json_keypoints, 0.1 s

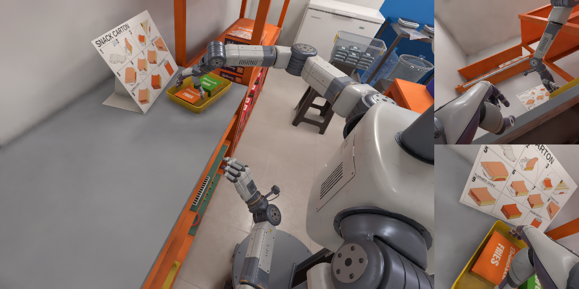R 702 -292 56, 0 0 -100, 100 -9 0, 96, tips 15 -21 118, 21 115 119, 4 115 120, -13 116 117, -28 113 96. L 401 -45 9, 96 -24 -14, -13 3 -99, 11, tips 15 -28 124, 15 -64 125, 6 -44 74, -10 -40 66, -22 -39 60. Base. Camera 282 397 579, 24 -65 -72, -88 -45 11
{"right": {"points": [702.3, -291.8, 175.9, 644.5, -286.8, 55.8, 760.1, -296.8, 55.9], "thumb": [15.1, -20.6, 118.1], "index": [21.0, 114.7, 119.0], "middle": [3.7, 115.1, 120.1], "ring": [-12.7, 115.6, 116.9], "little": [-28.1, 112.7, 96.2]}, "left": {"points": [285.7, -16.7, 25.7, 399.1, -44.6, -5.8, 403.1, -45.7, 24.5], "thumb": [14.8, -28.4, 124.5], "index": [15.3, -64.4, 125.1], "middle": [6.4, -43.5, 74.1], "ring": [-9.7, -40.5, 66.0], "little": [-21.5, -39.0, 59.7]}, "base": [0.0, 0.0, 0.000]}

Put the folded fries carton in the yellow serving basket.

{"right": {"points": [687.2, -284.1, 221.5, 629.6, -279.2, 101.5, 745.1, -289.1, 101.6], "thumb": [15.6, -20.8, 118.2], "index": [21.1, 114.7, 119.1], "middle": [3.8, 114.7, 120.7], "ring": [-12.6, 115.8, 116.9], "little": [-28.0, 112.9, 96.1]}, "left": {"points": [285.7, -16.5, 25.9, 399.1, -44.4, -5.4, 403.1, -45.5, 24.3], "thumb": [14.8, -28.6, 124.5], "index": [15.2, -64.8, 125.1], "middle": [6.3, -43.4, 74.2], "ring": [-9.7, -40.4, 66.0], "little": [-21.3, -39.0, 59.7]}}
